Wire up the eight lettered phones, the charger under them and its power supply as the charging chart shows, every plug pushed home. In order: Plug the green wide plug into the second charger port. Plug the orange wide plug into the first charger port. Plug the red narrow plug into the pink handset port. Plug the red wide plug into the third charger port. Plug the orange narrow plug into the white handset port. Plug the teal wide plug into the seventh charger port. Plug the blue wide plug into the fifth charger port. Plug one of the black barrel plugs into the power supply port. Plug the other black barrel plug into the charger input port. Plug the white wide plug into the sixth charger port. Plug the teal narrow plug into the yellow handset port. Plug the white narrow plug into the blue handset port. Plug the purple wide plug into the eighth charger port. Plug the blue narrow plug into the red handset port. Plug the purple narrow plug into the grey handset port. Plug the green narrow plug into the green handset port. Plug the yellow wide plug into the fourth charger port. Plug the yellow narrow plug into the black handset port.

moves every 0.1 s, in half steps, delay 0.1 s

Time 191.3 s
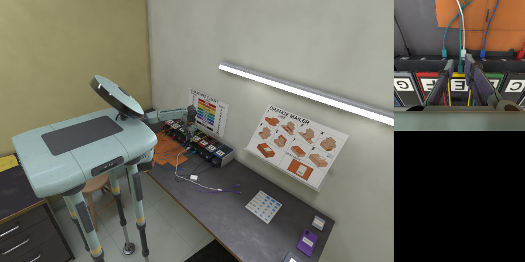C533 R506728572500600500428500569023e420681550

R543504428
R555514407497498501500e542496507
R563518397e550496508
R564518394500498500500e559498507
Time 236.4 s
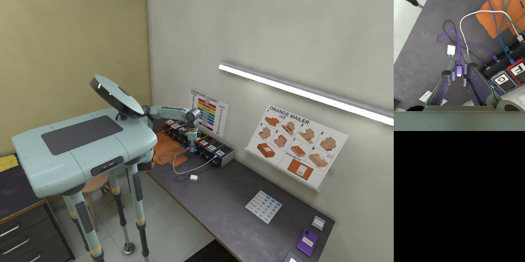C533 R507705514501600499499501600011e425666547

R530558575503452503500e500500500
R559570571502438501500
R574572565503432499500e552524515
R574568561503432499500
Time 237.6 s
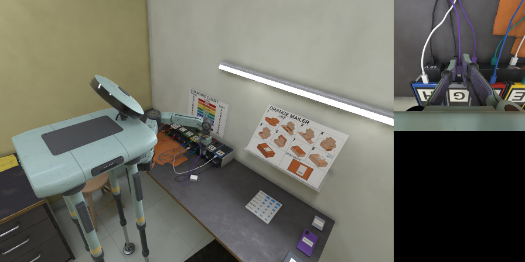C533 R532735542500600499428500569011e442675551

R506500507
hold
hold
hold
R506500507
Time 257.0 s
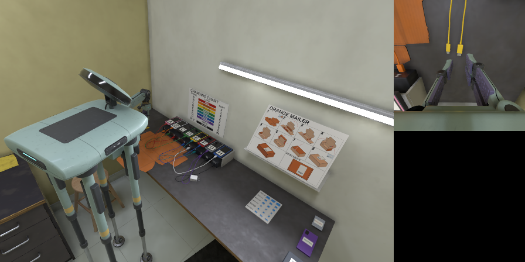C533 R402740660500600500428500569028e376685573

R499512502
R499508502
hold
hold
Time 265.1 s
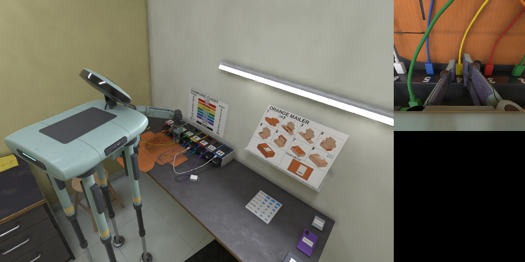C533 R478753598499600499427500569015e391681578

hold
hold
R506500507
R501500503
R500500500
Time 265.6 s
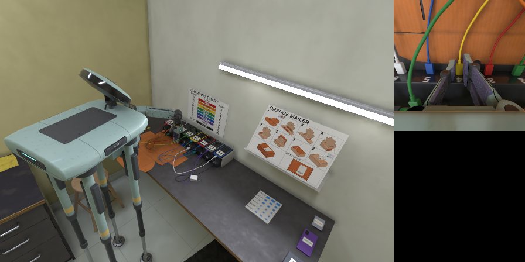C533 R478753598499600500427500569015e391681578

R499500497
hold
hold
R499500497500500500512
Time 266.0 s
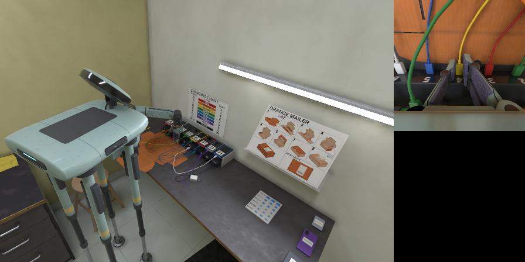C533 R478753598500600500427500569015e390681578

hold
hold
hold
hold
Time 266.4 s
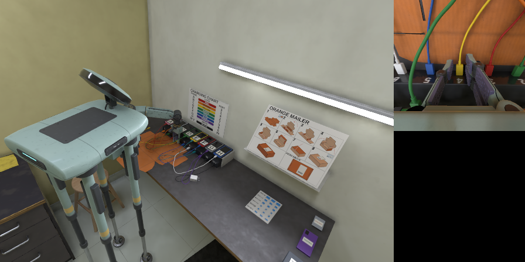C533 R477753598500600501427500569027e390681578

hold
R496496499
R492490493
R491472490
R496446494e492470493
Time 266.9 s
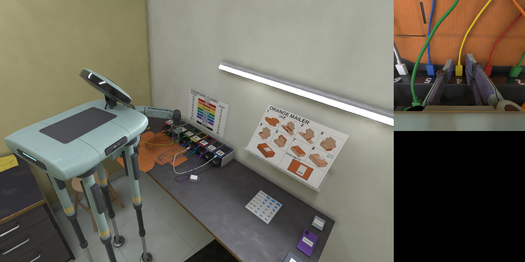C533 R476750597500600501427500569027e388679577

R497424501e497458490
R496414505e498456489
R481426517498500499497e488466487
R458454534
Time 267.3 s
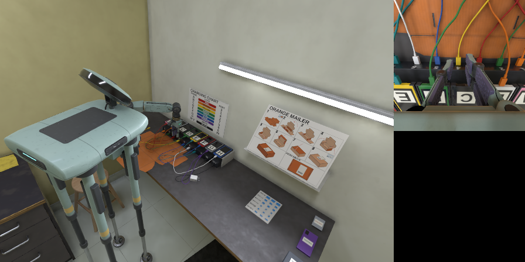C533 R474733598501600501427500569026e386671574

R435478555
R416494572e454508485
R408500577499498502500e453508483
R403502579e457506482
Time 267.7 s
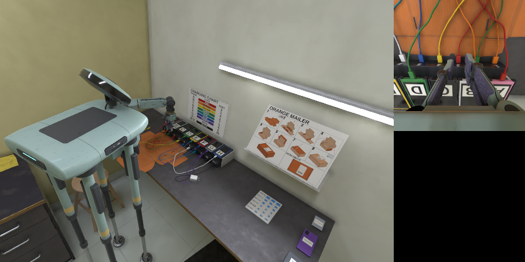C533 R457730612501600500427501568024e377672571

R404500582e463510484
R407500581e474512490
R404502582e477514492
R405502578e485510495
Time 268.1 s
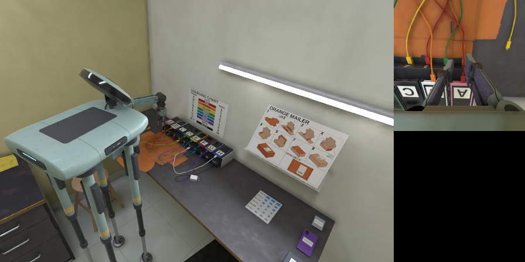C533 R436730630501600499427501568024e370674569

R405500580502498501500e492508497
R405500580e502512505
R416512572e508514507
R431528560e511518510
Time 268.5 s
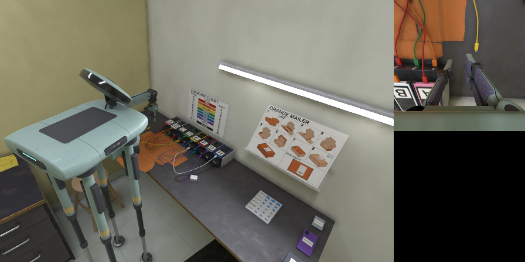C533 R416731647501600499426501567024e370677569

R453540540
R477548521
R495540507
R501528503
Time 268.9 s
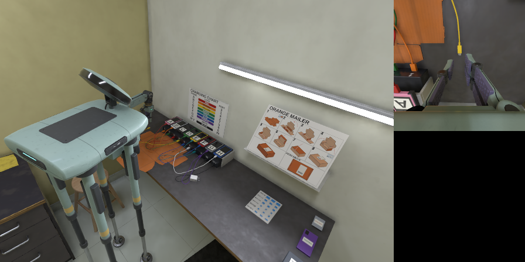C533 R409740652501600499426501567024e371682571

R500516500
R502510501
R502506501
hold
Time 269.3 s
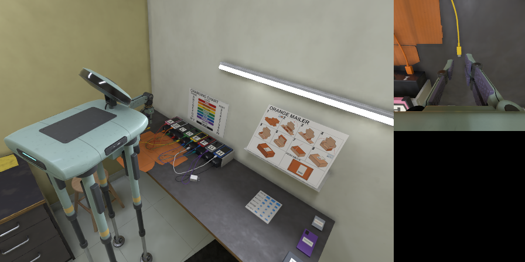C533 R409743653500600500426500567024e371684571

hold
hold
R495510492500498500500
R487524483500496500500
R482538479500494500500e471508485
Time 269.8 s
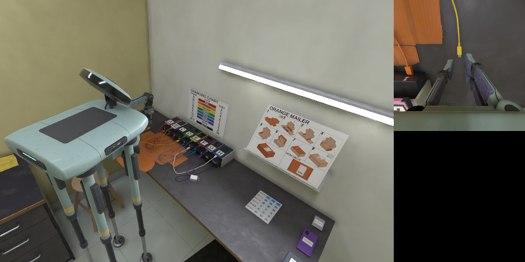C533 R409744651500600500425500567024e368685570

R480544478500494500500
R485542482500496500500
R491536488
R497528497
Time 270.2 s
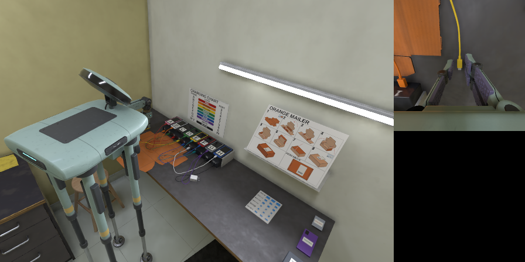C533 R405753647500600500423500564024e363688567

R500520500
R500510500
hold
R500502500500500500476
